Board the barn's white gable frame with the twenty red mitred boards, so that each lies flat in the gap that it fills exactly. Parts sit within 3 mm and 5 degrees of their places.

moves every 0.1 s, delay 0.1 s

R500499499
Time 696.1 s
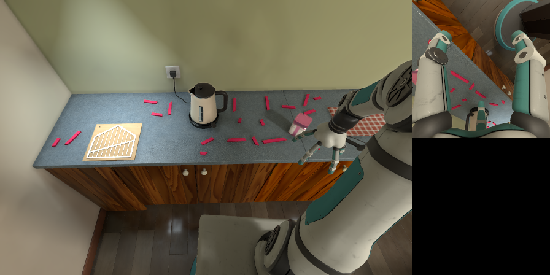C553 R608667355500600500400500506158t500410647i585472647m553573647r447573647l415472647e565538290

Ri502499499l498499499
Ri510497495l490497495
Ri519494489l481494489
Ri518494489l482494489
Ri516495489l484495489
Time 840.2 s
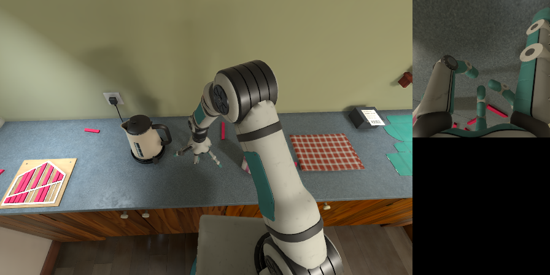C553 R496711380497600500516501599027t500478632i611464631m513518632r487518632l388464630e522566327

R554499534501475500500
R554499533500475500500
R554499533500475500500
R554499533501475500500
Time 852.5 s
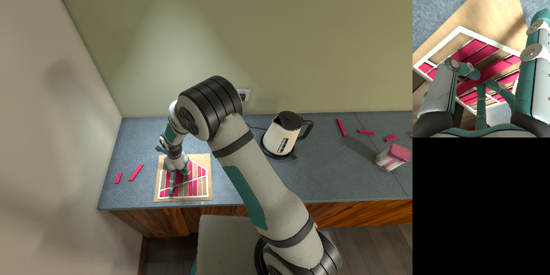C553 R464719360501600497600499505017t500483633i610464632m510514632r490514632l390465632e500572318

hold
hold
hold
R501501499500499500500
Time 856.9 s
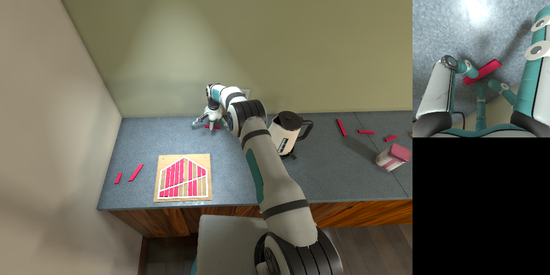C553 R508722434498600500516500599027t500478633i613463629m513517632r487517632l389464631e528610347

R500508499
R501506499
R501503499
Rt500502500m499499500r501499500l498499498
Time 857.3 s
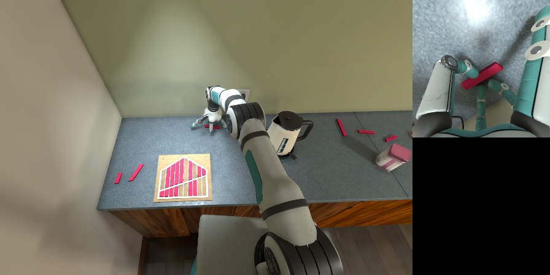C553 R507726434498600500516500599027t500478633i613463629m513517632r487517632l389464631e528613347

R501499498t500505500m497496500r503496500
R502499498
Rt500505500m497496500r503496500
Rt500505500m497496500r503496500
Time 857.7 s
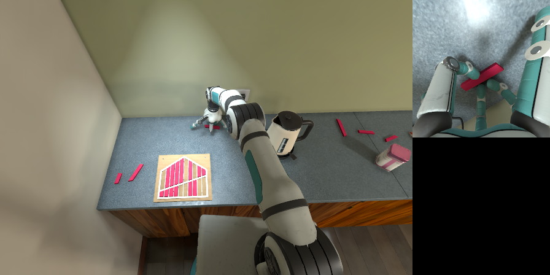C553 R507726434498600500516500599019t500483633i613463629m510514633r490514633l388463630e528613347

Rt500502500m497496500r503496500
Rt500501499i499500501m500499499r500499499l501500500
R501499498t500501498i497501503l502501501
R501493496i496501504l502501502
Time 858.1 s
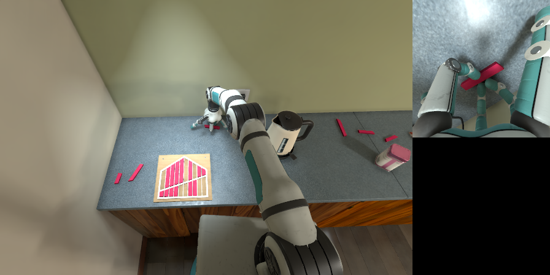C553 R507726434498600500516500599016t500483634i612463630m509513634r491513634l389464631e528613347

R500485493500501500500i497501503
R498478482500506500500
R497477469500510500500
R496480458500515500500
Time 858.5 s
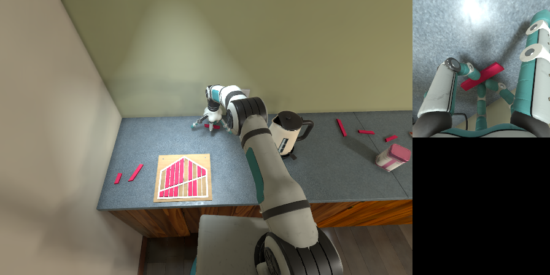C553 R507720429498600501522500598017t500483633i609464633m509514633r491514633l391465633e527598344

R496486449500520501500
R495490443500523501500
R494494439499527500500
R493497436499530500500
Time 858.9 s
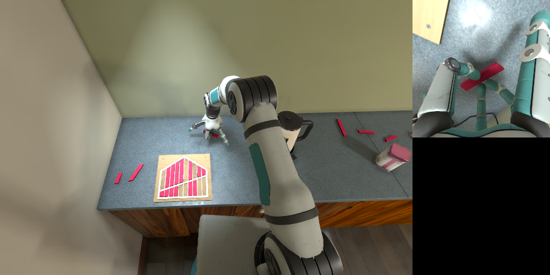C553 R504715407498600502550499586017t500483633i609465633m509514633r491514633l391465633e525577335

R493499435499532500500
R494499434499532500500
R494499434499532500500
R494500435499531500500
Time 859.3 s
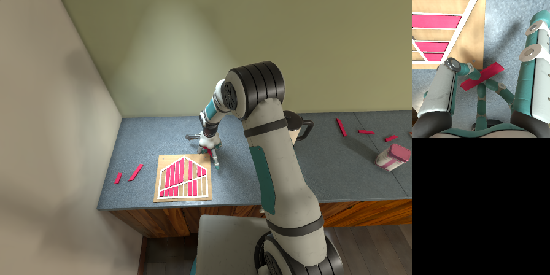C553 R501714379499600503584499554017t500483633i609465633m509514633r491514633l391465633e521564325

R494501435500529500500
R494503438500526501500
R494508443499521501500
R496512455499516500500
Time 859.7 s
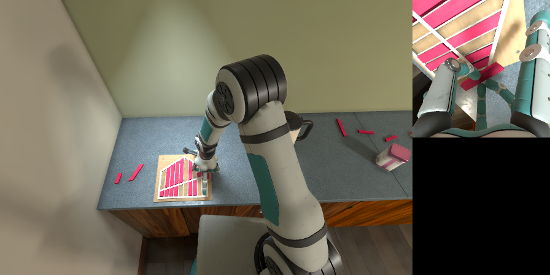C553 R498715353499600503599500516017t500483633i609465633m509514633r491514633l391465633e516558317

R498514473499509500500
R500512487
hold
hold
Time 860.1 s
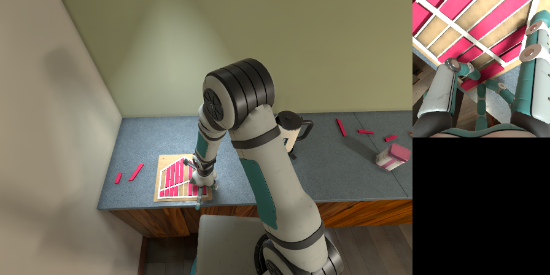C553 R497721342500600502600500504017t500483633i609465633m509514633r491514633l391465633e512560317

hold
R500499499
R500500499
R501502500
